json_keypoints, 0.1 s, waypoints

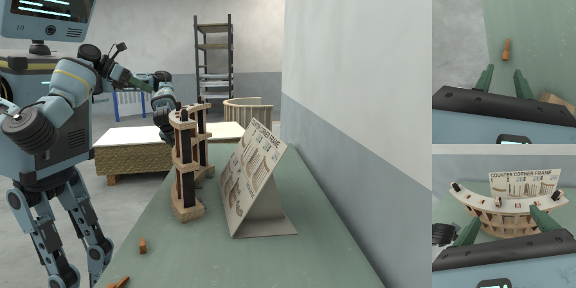R 476 19 397, 77 41 -49, 53 -84 13, 100. L 394 358 81, 3 55 -84, 100 -7 -1, 42. Base. Camera 1023 -813 471, -33 90 -27, 94 34 -2
{"right": {"points": [384.0, -30.4, 455.6, 444.4, 68.8, 388.5, 508.0, -31.7, 404.5]}, "left": {"points": [391.0, 292.2, 181.1, 425.4, 355.7, 80.4, 363.6, 360.1, 81.1]}, "base": [0.0, 0.0, 0.000]}

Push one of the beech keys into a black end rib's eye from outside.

{"right": {"points": [383.6, -30.8, 455.6, 444.0, 68.5, 388.6, 507.7, -32.0, 404.6]}, "left": {"points": [393.5, 289.6, 173.1, 427.8, 356.4, 74.5, 366.0, 359.6, 74.6]}, "base": [0.1, 0.8, 0.000]}
